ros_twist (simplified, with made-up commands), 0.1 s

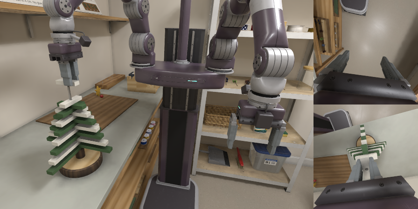R 435 -329 356, 0 1 -100, 100 -5 0, 23. L 499 246 239, 0 0 -100, 0 100 0, 94. Base. Camera 957 77 531, -90 -19 -39, -21 98 2

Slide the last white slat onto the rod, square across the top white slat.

right_twist: {linear: {x: 0.002, y: 0.002, z: -0.030}, angular: {x: 0.00, y: 0.00, z: 0.00}}
right_gripper: {position: 0.000}
left_twist: {linear: {x: 0.000, y: 0.000, z: 0.000}, angular: {x: 0.00, y: 0.00, z: 0.00}}
left_gripper: {position: 0.094}
cmd_vel: {linear: {x: 0.000, y: 0.000}, angular: {z: 0.00}}
